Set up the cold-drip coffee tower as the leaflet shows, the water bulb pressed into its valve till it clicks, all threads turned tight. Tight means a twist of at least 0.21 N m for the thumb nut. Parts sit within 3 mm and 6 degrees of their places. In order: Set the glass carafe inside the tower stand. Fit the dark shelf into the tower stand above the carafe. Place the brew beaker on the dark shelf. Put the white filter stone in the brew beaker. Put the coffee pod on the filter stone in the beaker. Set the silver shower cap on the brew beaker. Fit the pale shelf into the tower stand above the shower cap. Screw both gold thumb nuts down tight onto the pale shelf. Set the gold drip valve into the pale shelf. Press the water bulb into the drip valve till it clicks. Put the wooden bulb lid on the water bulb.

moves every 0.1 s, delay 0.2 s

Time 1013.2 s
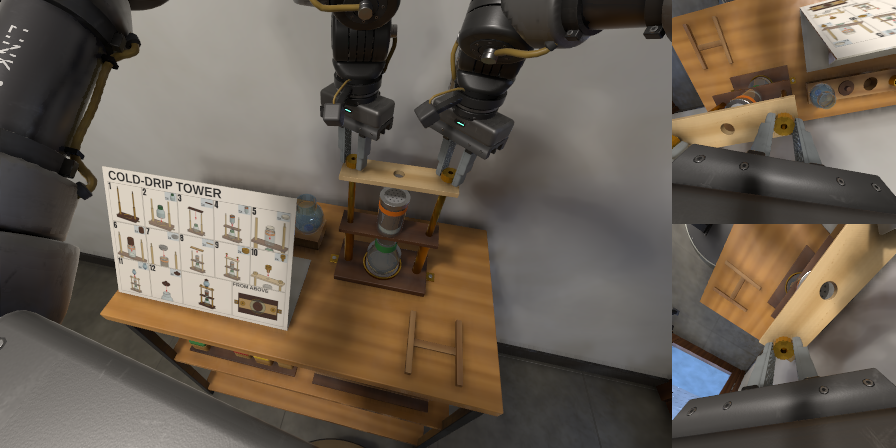C550 R549595356500600500442500581025e568507293 L508595366500600500424500565025e452511342 E521549

R500500500500560500500 L500500499500560500500e503488493
R500500500500560500500 L500500499500561500500
R500500500500560500500 L500500499500560500500
R500500500500560500500 L500500499500561500500e502496497
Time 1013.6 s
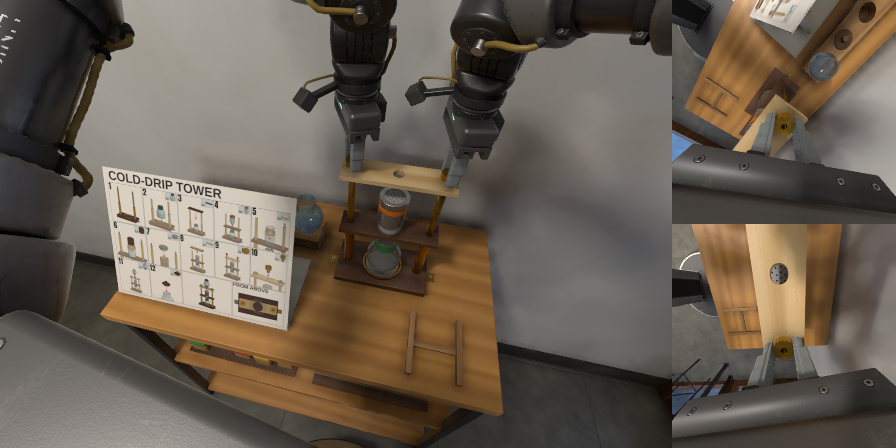C550 R549595356500600500516500599025e570511296 L508595366500600500490500600025e453507340 E521549

R500500500500560500500e502505502 L500500499500561500500e500502501
R501500500500560500500e500500500 L500500499500560500500
R501500500500560500500 L500500499500560500500e501501501
R501500500501560500500e500500501 L500500499500560501500
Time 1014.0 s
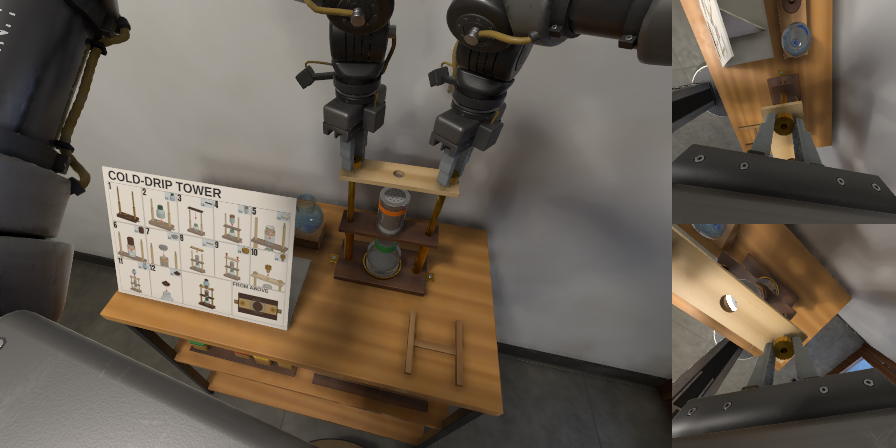C550 R549595356500600500589500545025e572515297 L508595366501600500575499566025e454504339 E521549

R501500501500560499500e499499499 L500500499500560500500e500501501
R501500501500560500500e498498499 L500500499500560500500
R501500501500560499500e499499500 L500500499500560501500e500503500
R501500500500559499500e499501500 L500500499500560501500
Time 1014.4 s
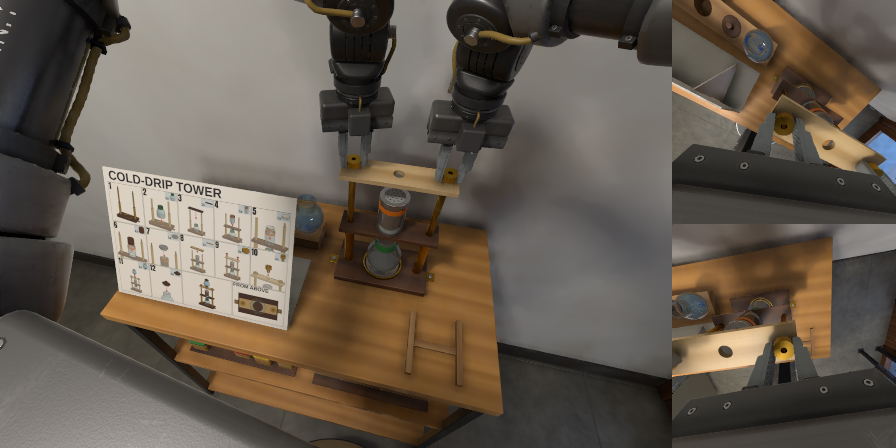C550 R549595356499600500593500464025e572516297 L508595366500600500599500489025e454504339 E521549

R502500500501559499500e500499500 L500500499500560500500e500501501
R502500500500560499500e499499500 L500500499500560500500e499502501
R502500500500561499500e499500500 L500500499500560500500e500502501
R502500500500560499500e499500500 L500500499500560500500e500501500
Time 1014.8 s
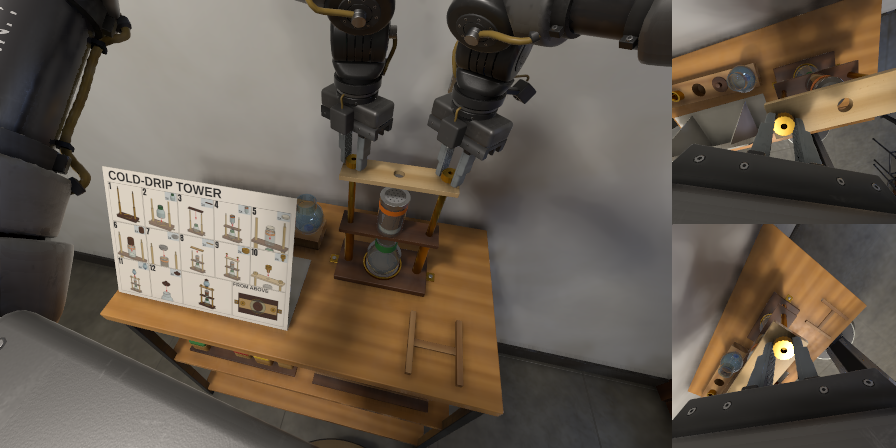C550 R549595356500600500546500411025e572516297 L508595366500600500566500425025e455504339 E521549

R502500500500560499500e499499499 L500500499500560500500
R502500500500560499500e499500500 L500500499500559500500e500500500
R502500500500560499500e499499500 L500500499500560500500e499501500
R502500499500560499500e500500500 L500500499500560500500e498504502
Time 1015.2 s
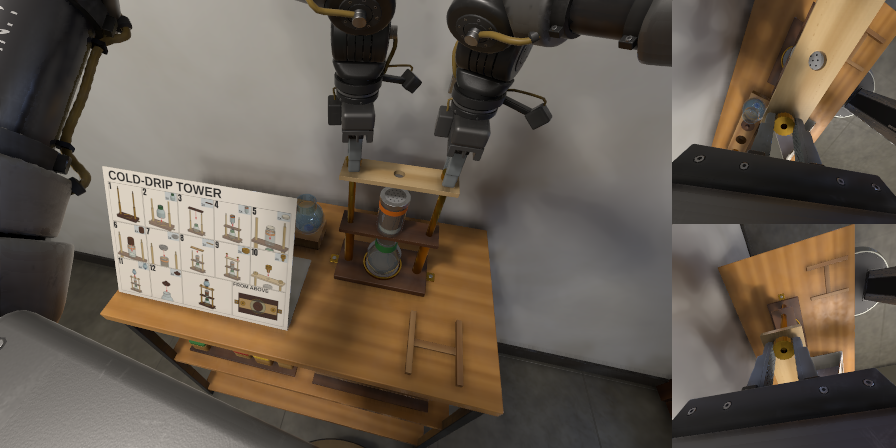C550 R549595356499600500465500406025e572516297 L508595366500600500489500401025e455504339 E521549

R502500499500560499500e499499499 L500500499500560500500
R502500499500560500500e500500500 L500500499500560500500
R501500499500556500500e499499500 L500500499500556500500
R501500499500537499500 L500500499500537500500
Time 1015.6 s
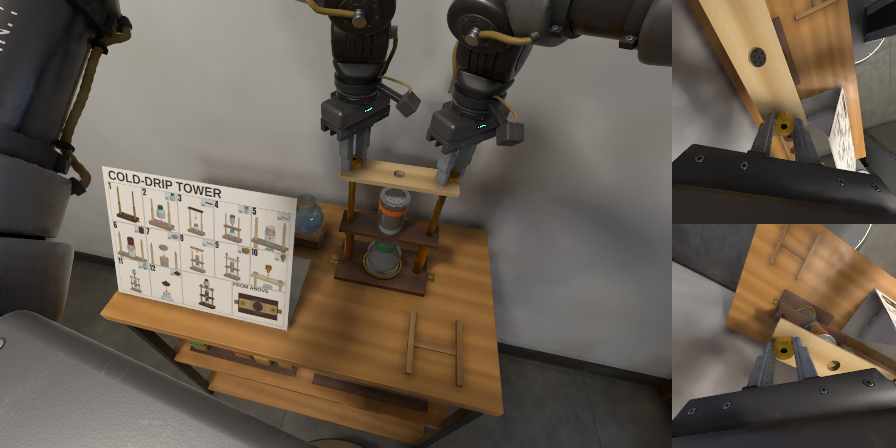C550 R549595356499600500407500464025e572516297 L508595366500600500419500441025e455504338 E521549

L500500499500516500500
R501500499500503500500
hold
hold
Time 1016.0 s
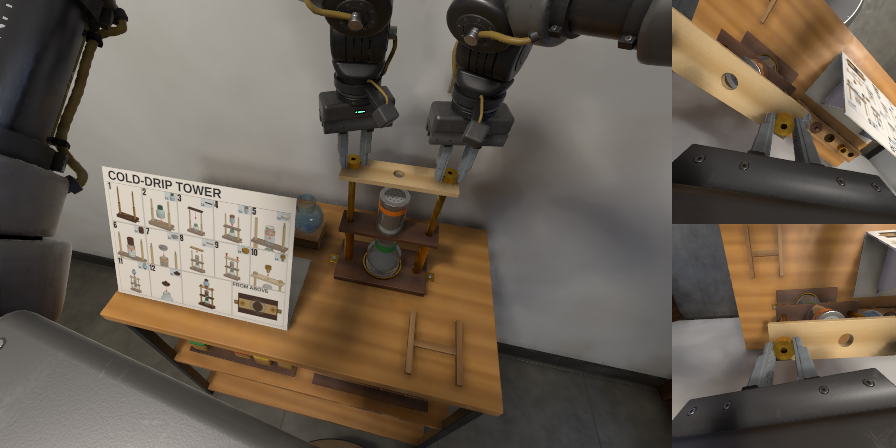C550 R549595356500600500400500506025e572516297 L508595366500600500402500481025e456501337 E521549

R501500499500499499513 L500500499500499500513
hold
L500500500
hold
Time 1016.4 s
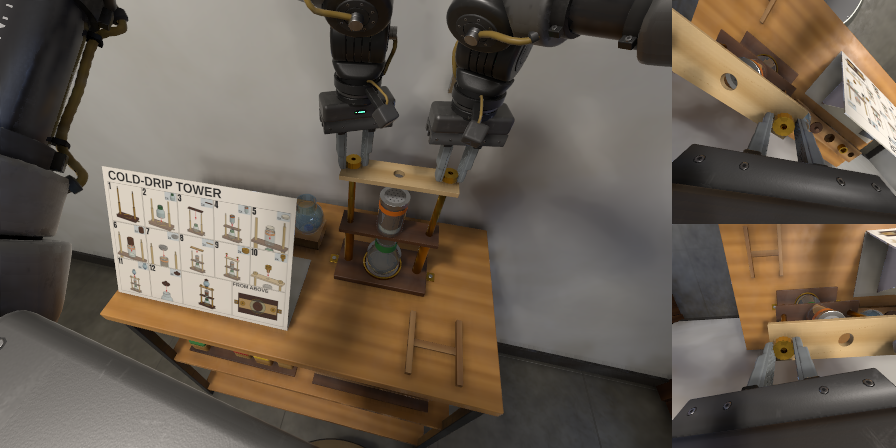C550 R549595356500600500400500506038e572516297 L508595366500600500402500481038e456501337 E521549

R500500500500487500500 L500500500500488500500
R500499500500465500500 L500500500500466500500
R500499500500448500500e496486494 L500500500500448500500
R499499500500441500500 L500500500501441500500
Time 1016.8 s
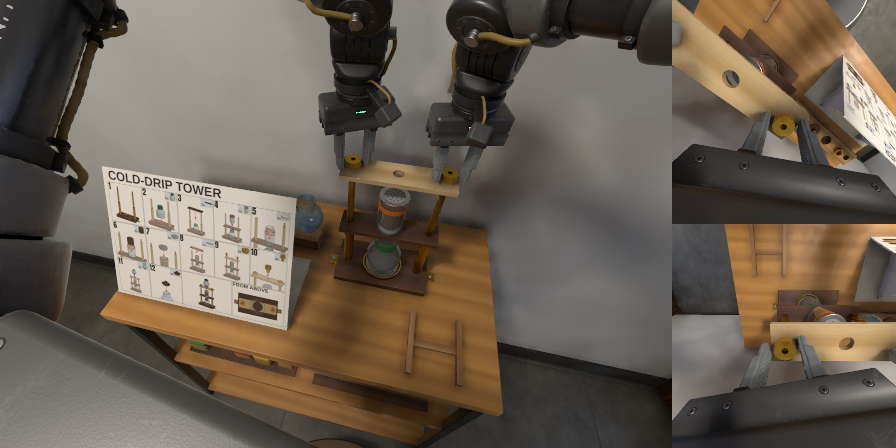C550 R549595356500600500400500494038e571515297 L508595366500600500405500470038e456502337 E521549

R500500499499440500500e496491496 L500500500501439500500
R500500499499440500500e498497499 L500499500500440500500
R500500500500440500500e500499500 L500500500500440500500
R500500500500441500500e501500500 L500500500500441500500
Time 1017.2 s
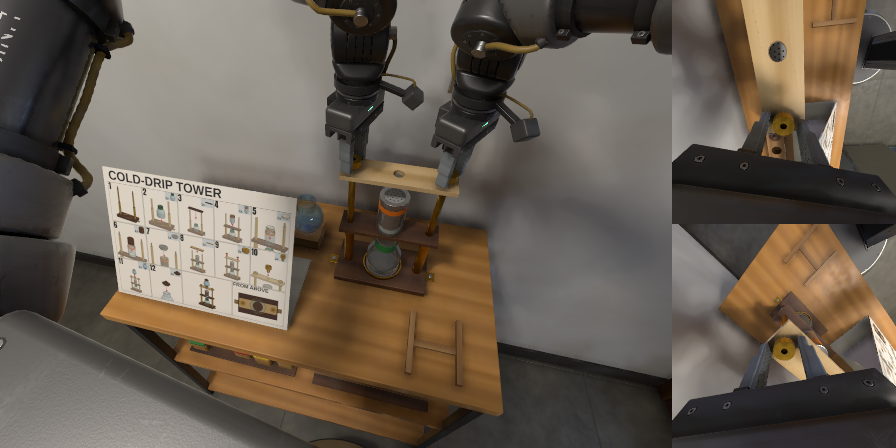C550 R549595356500600500444500417038e570511295 L508595366500600500466500406038e454507341 E521549

R500500500500441500500e500500500 L500500499500441500500e498506503
R500500500500440500500e499500500 L500500499500440500500
R500499500500440500500e500500500 L500500499500440500500e500500499
R500499500500440500500e500499500 L500500500500440500500
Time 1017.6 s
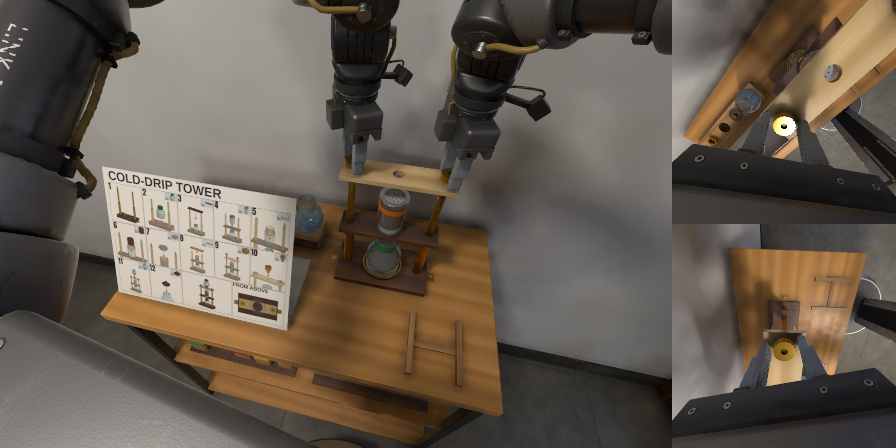C550 R549596356500600500513500401038e570511295 L508595366500600500537500407038e452510342 E521549

R500500500500440500500e500499500 L501500500500440500500e501497499
R500500499500440500500e500500500 L500500500500440500500
R500500499500440500500e500501500 L500500499500440500500e500497498
R500500500500440500500e500500500 L500500499500440500500
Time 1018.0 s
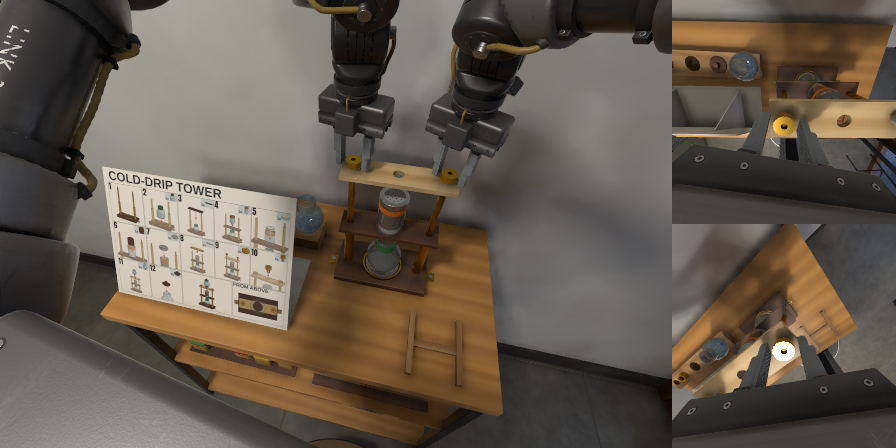C550 R549595356500600500588500452038e570510295 L508595366500600500597500475038e452510342 E521549

R500500500500440500500e499500500 L500499499500440500500e500499500
R500500500500440500500e500500500 L500500500500440500500e500500500
R500500500500440500500e500500500 L500500500500440500500e500499500
R500500500500440500500e500500500 L500500500500440500500e500500500
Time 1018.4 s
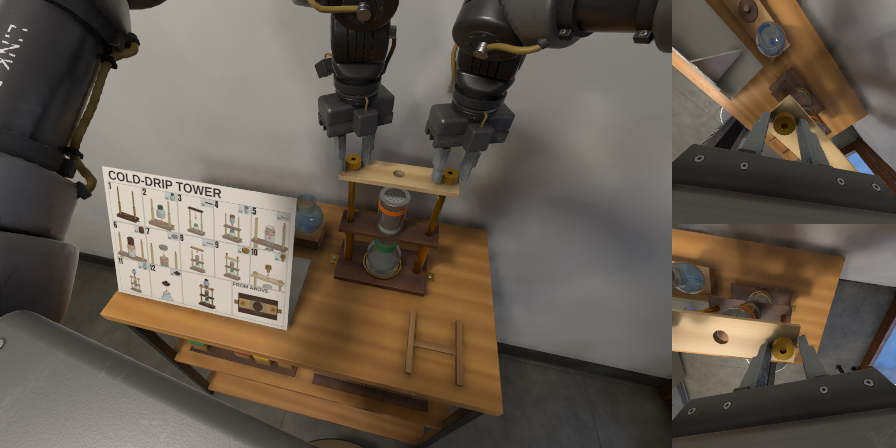C550 R549595356500600500594500533038e570510295 L508595366500600500583500555038e452510342 E521549

R500500499500440500500e500500500 L500500500500440500500e500500500
R500500499500439500500e500499500 L500500500500439500500e500499500
R500499500500439500500e500499500 L500499500500439500500e500499500
R500500500500440500500e499500500 L500500500500440500500e500499500
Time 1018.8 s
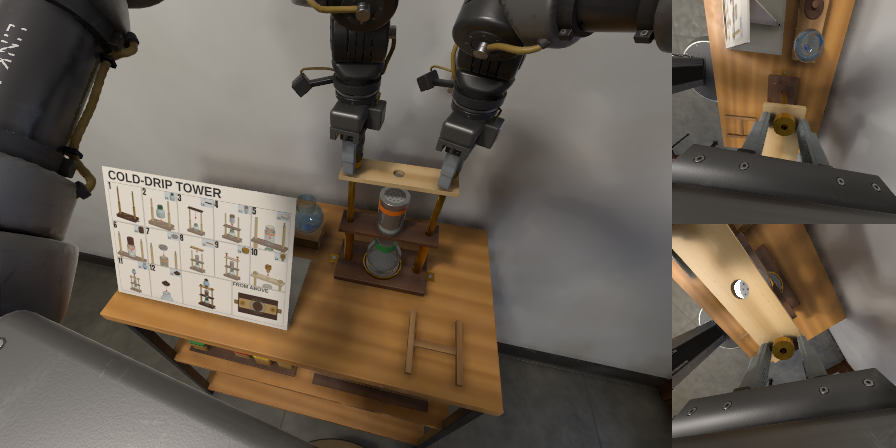C550 R549595356500600500539500592038e570510295 L508595366500600500515500599038e452510342 E521549

R500500500500441500500 L500500500500441500500
R500500500500441500500 L500500500500440500500e500500500
R500499500500452500500 L500500499500452500500
R500499499500475500500 L500499499500475500500
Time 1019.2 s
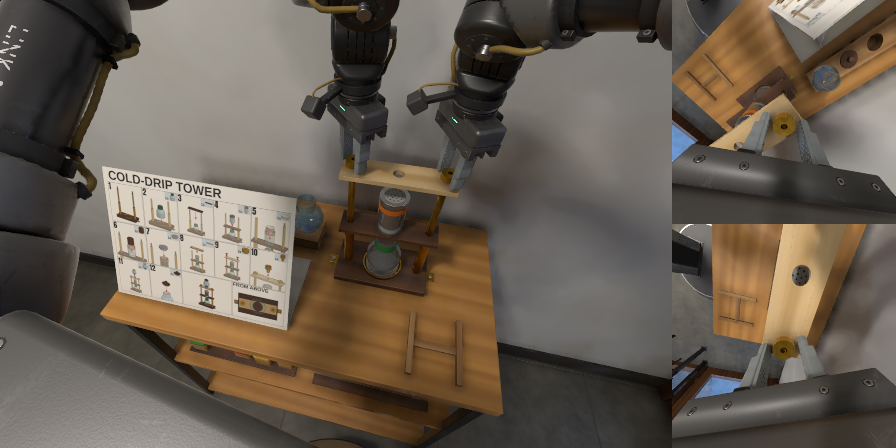C550 R549595356500600500467500594038e569509295 L508595366500600500444500583038e452510343 E521549

hold
hold
hold
R500500500500500500462 L500500500500501500462
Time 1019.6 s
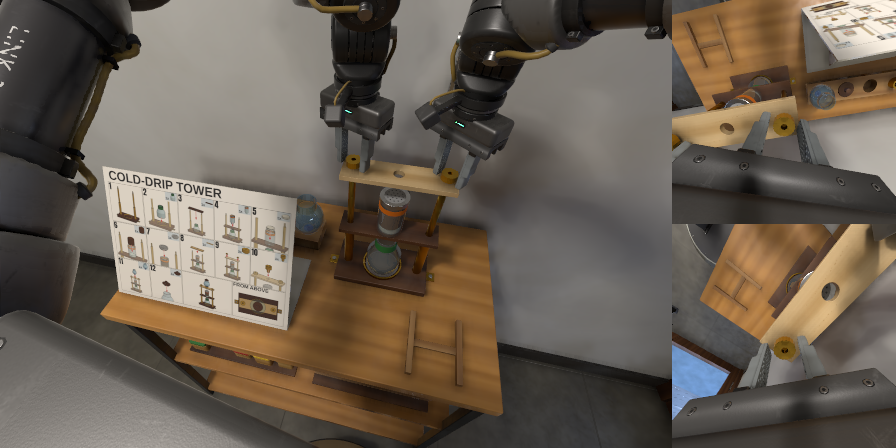C550 R549595356500600500438500579038e568507293 L508595366500600500420500561038e452511343 E521549

hold
hold
hold
hold
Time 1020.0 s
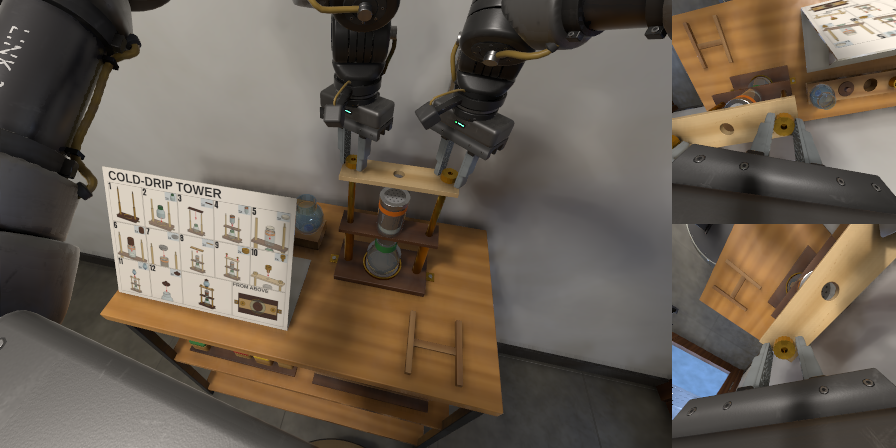C550 R549595356500600500438500579026e568507293 L508595366500600500421500561025e452511343 E521549

hold
R500500499500504500500 L500500500500503500500
R500500499500524500500 L500500500500523500500e501494497
R500500499500545500500 L500500500500545500500
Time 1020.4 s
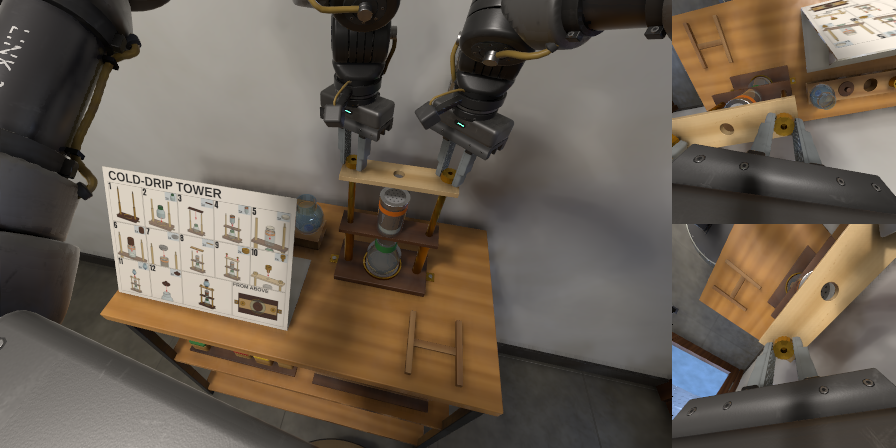C550 R549595356500600500440500580025e568507293 L508595366500600500422500562025e452511343 E521549

R500500500500557500500 L500500500500557500500
R500500500500560500500 L500500499500560500500e503489493
R500500500500560500500 L500500499500559500500
R500500500500560500500 L500500499500560500500
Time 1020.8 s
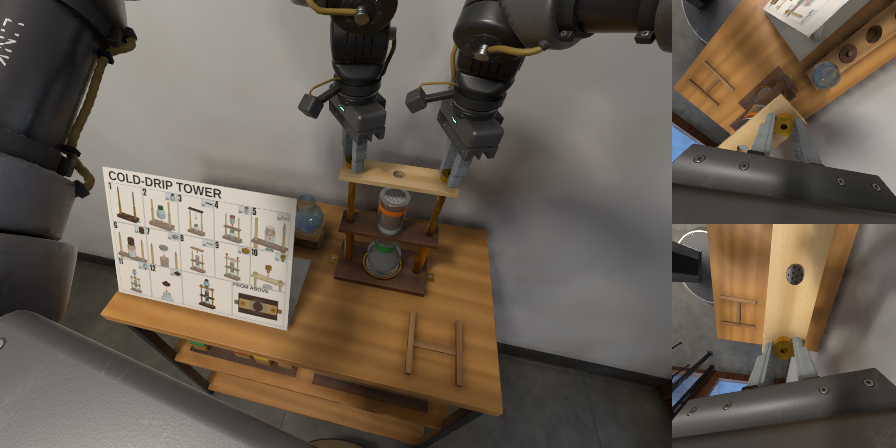C550 R549596356500600500506500600025e570511295 L508595366500600500480500598025e453507341 E521549

R500500500500560500500 L500500499500560500500e502496497
R500500500500560500500e503508503 L500500499500560500500e500501501
R500500500500560500500e501504502 L500500499500561500500
R501500500500560500500e500501500 L500500499500560500500e501501501
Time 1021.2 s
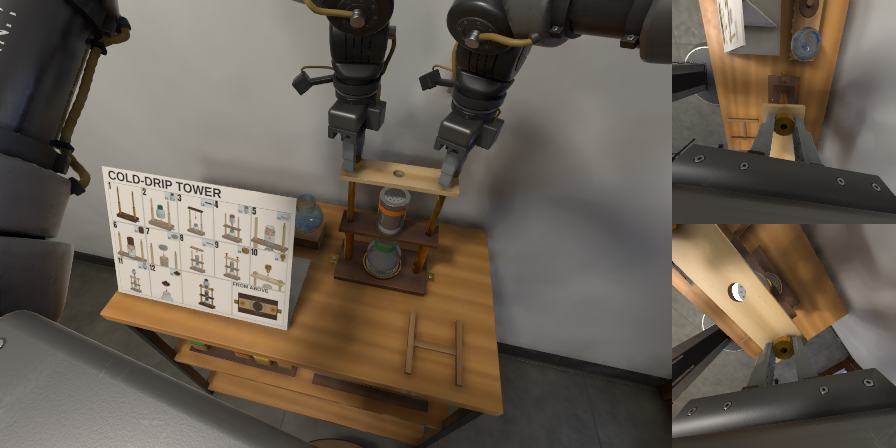C550 R549595356500600500571500571025e571515297 L508595366500600500550500586025e454504339 E521549

R501500501501560500500e499500500 L500500499500560500500
R501500501501560500500e500499500 L500500499500560500500e500503501
R501500501501560500500e499499501 L500500499500560500500
R501500501501560500500e500500500 L500500499500560500500e499502502
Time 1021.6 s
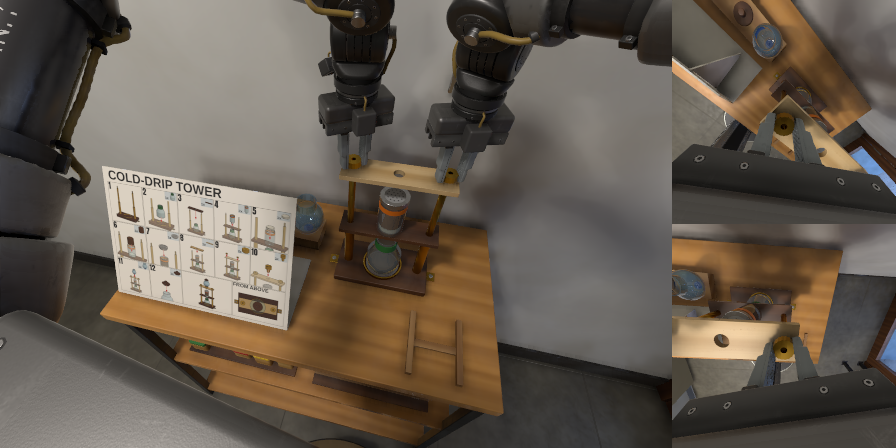C550 R549595356500600500599500485025e572516297 L508595366500600500599500510025e454504339 E521549

R501500501501560500500e500500501 L500500499500561500500
R502500501500560499500e500500500 L500500499500560500500e500501500
R502500500500560499500e500499500 L500500499500560500500e499502501
R502500500500560499500e500500500 L500500499500560500500e499502501
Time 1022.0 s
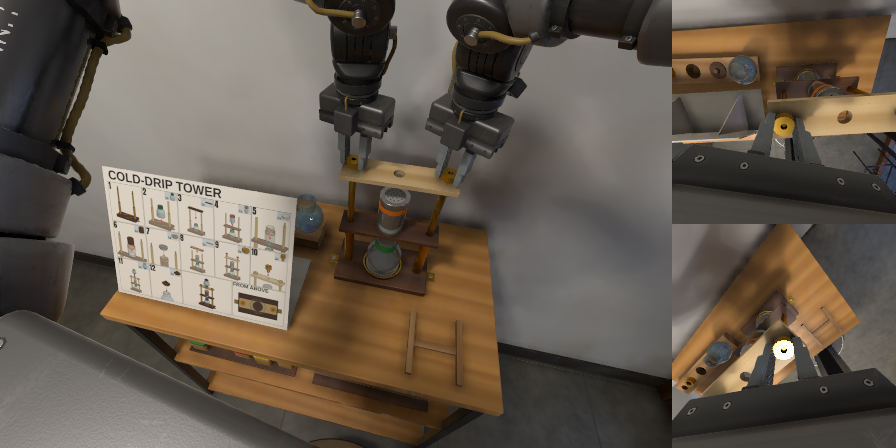C550 R549596356499600500555500417025e572516297 L508595366500600500574500433025e455504339 E521549

R502500500500560499500e499499500 L500500499500560500500e499501500
R502500500500561499500e499500500 L499500499500560500500e499500500
R502500500500560499500e499500500 L499500499500560500500e498502501
R502500500500559499500e500500499 L499500499500560500500
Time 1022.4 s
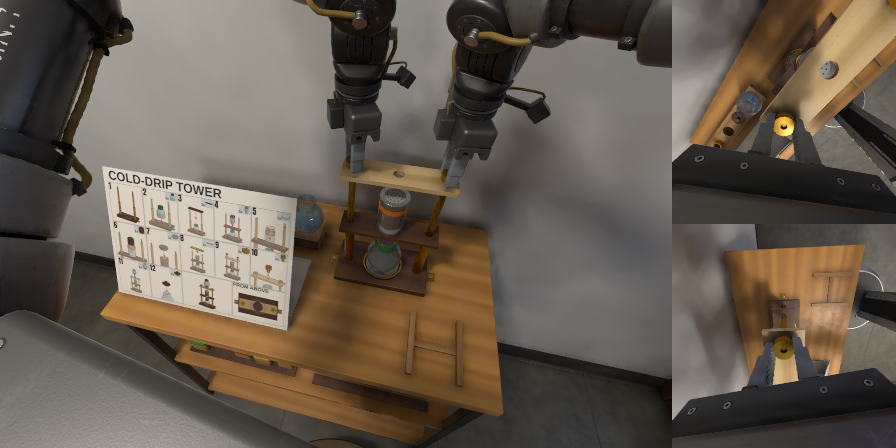C550 R549596356499600500485500401025e572516297 L508595366500600500510500400025e455505339 E521549

R502500499500560499500e500499500 L500500499500559500500e499502500
R502500499500560499500e499499499 L500500500500559500500
R502500499500560499500e500499499 L500500500500560500500
R502500499500556499500 L500500500500557500500
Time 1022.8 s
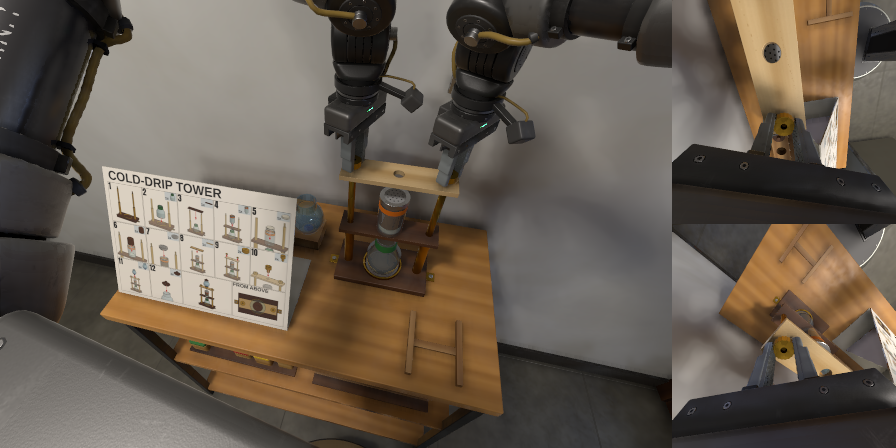C550 R549596356499600500416500445025e572516297 L508595366500600500433500426025e455504339 E521549

R501500499500537499500e499502501 L500500500500537500500
L500500500500515500500
R501500499500503500500
hold
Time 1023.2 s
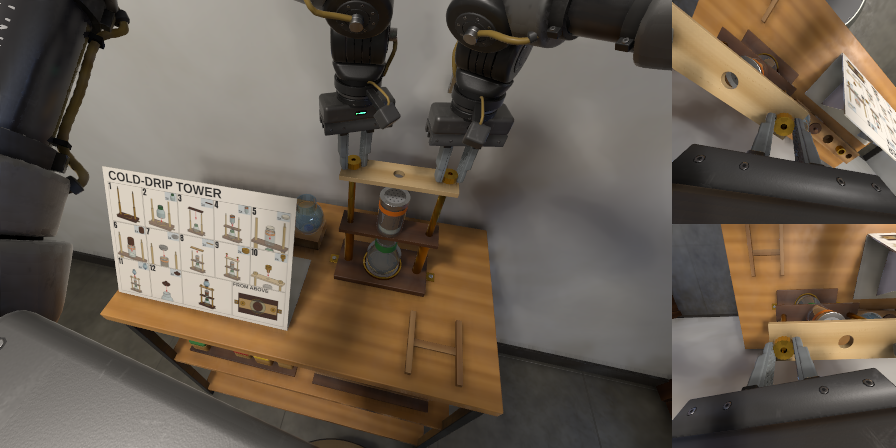C550 R549596356500600500400500506025e572517298 L508595366500600500402500481025e456502337 E521549

hold
R501500499500499500513 L500500500500500500513
hold
hold
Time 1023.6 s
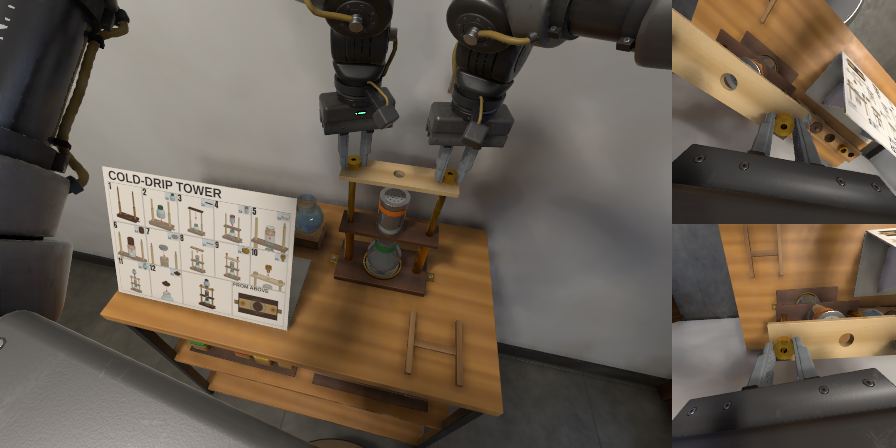C550 R549596356500600500400500507027e572517298 L508595366500600500402500481025e456502337 E521549

hold
hold
hold
R500500499500488500500 L500500499500487500500
R500500499500465499500 L500500499500465500500
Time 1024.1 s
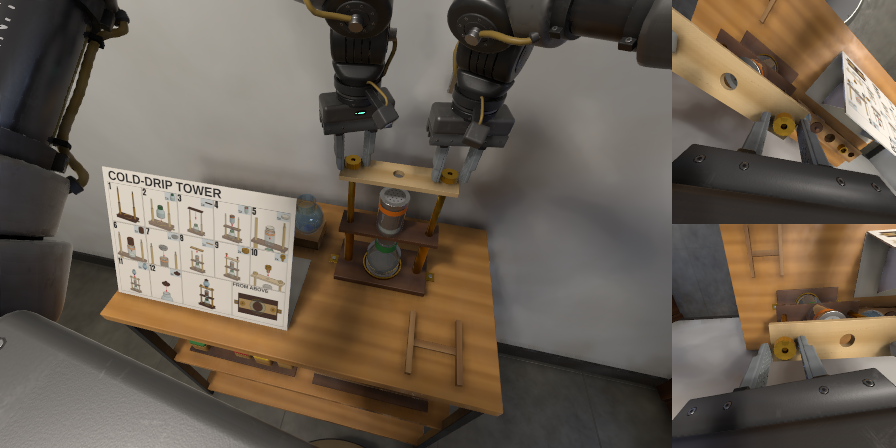C550 R549596356500600500400500506038e572516297 L508595366500600500402500481038e456502337 E521549

R500500500500448499500 L500500500500448500500
R499499501500441500500 L500499500500441500500
R500499500499440500500 L499500500500440500500
R501499500500440500500 L500500500500440500500
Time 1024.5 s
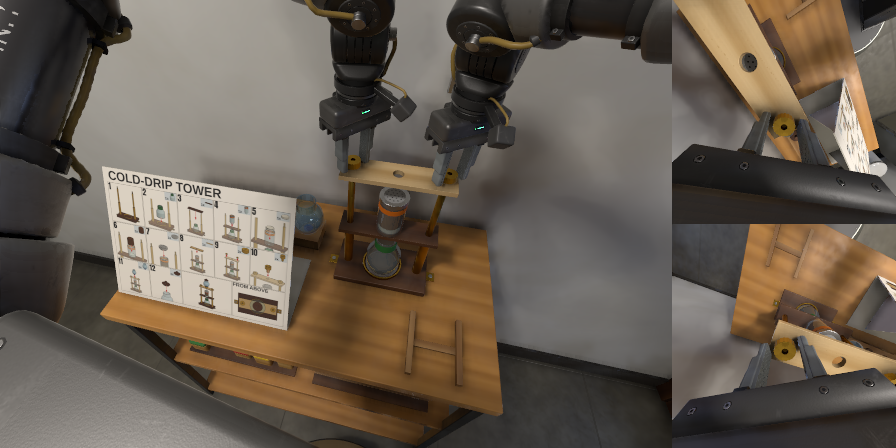C550 R549596356500600500410500457038e571514297 L508595366500600500424500435038e455504339 E521549

R500500499500440500500e498494497 L500500499500441500500
R500500500500440500500e500499499 L501500499500440500500
R500500500500440500500e500501501 L500500500500440500500e500504502
R500500500500440500500e500500500 L500500500500440500500
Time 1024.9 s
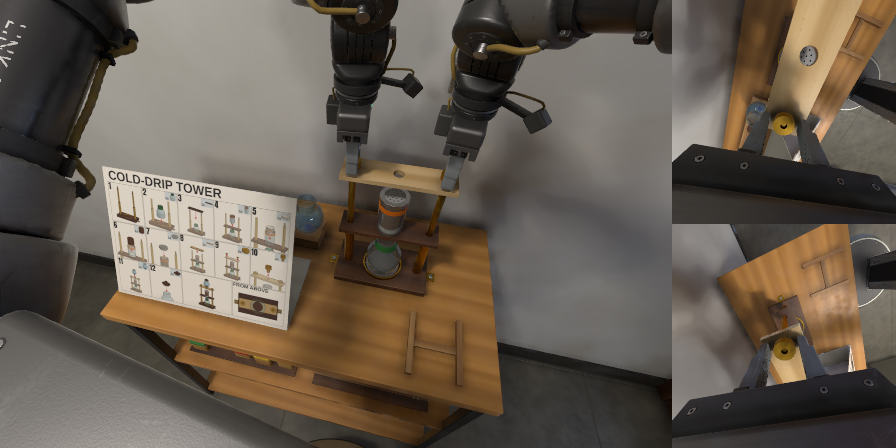C550 R549596356500600500482500402038e570511295 L508595366500600500507500400038e452510342 E521549

R500500499500440500500e500500500 L500500499500440501500e501498499
R500499499500440500500e500501501 L500500499500439501500
R500499500500440500500e500500500 L501499500500440500500e501497499
R500500500500440500500e500500500 L500500500500440500500
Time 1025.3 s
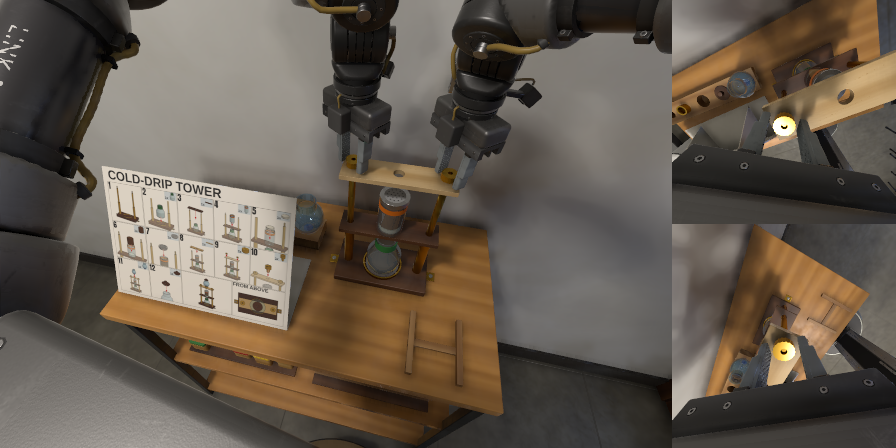C550 R549595356500600500561500421038e570511295 L508595366500600500579500438038e453510342 E521549

R500500500500439500500e500500500 L500500500500440500500e499499500
R500500500500439500500e500499500 L499500500500439500500e500500500
R500500500500441500500e499499500 L500499500500440500500e500499499
R500500499500441500500e500500500 L500500499500440500500e500500500
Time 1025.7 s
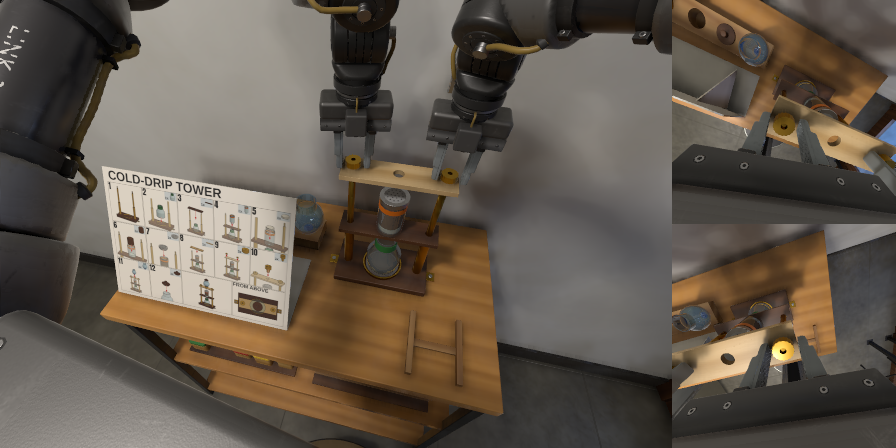C550 R549596356500600500600500492038e570511295 L508595366500600500598500517038e452510342 E521549

R500500499500440500500e500500500 L500500499500441500500e500500500
R500500500500440500500e500500500 L500500500500441500500e500499500
R500500500500440500500e500500500 L500500500500440500500e501499500
R500500500500440500500e500501501 L500500500500439500500e501499500
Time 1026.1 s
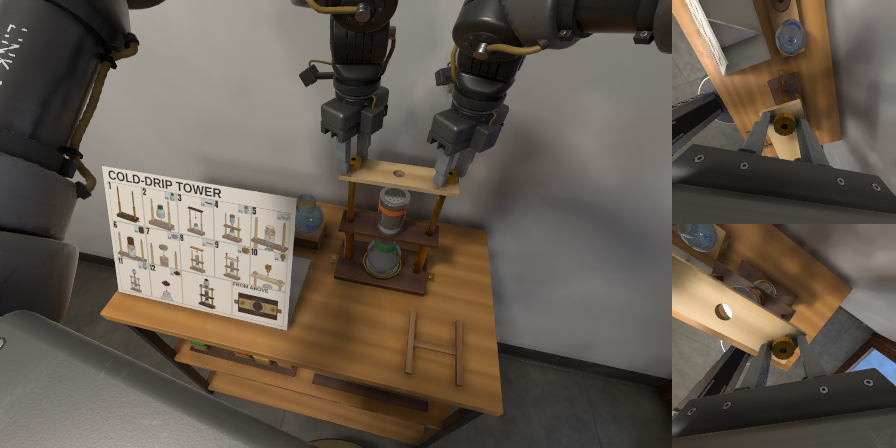C550 R549595356500600500580500561038e570510295 L508595366500600500562500578038e452510343 E521549

R500500500500439500500e500500500 L500500500500439500500
R500500500500440500500e500500500 L500500500500440500500e500500500
R500499500500440500500e499498499 L500500500500440500500
R500499500500441500500 L500499499500441500500e501498499
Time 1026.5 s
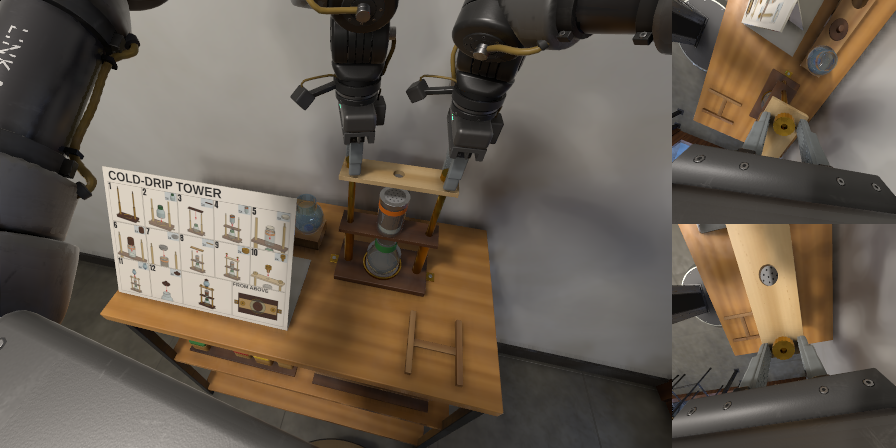C550 R549596356500600500508500600038e570510295 L508595366500600500483500599038e452511343 E521549

R500500499500452500500 L500500499500452500500
R500500499500475500500 L500499500500475500500
R500499500500492500500 L500500500
hold
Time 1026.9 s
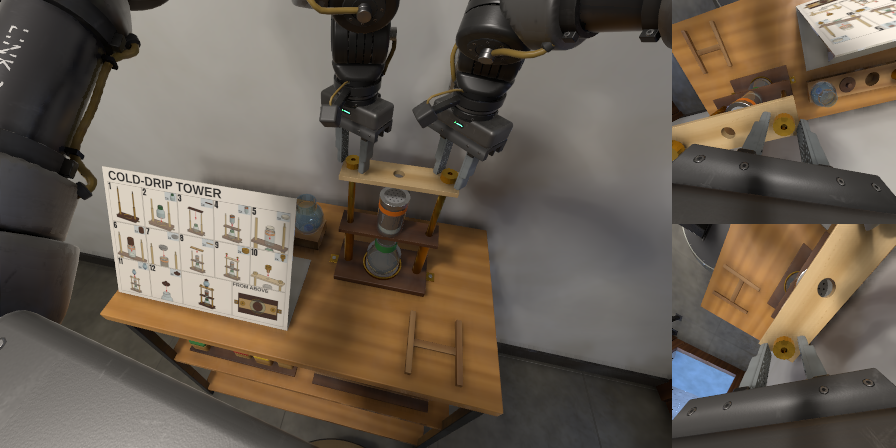C550 R549596356500600500439500579038e569508294 L508595366500600500421500562038e452511343 E521549

R500500500 L500500500500500500500
hold
R500500499500501500462 L500500499500500500462
hold
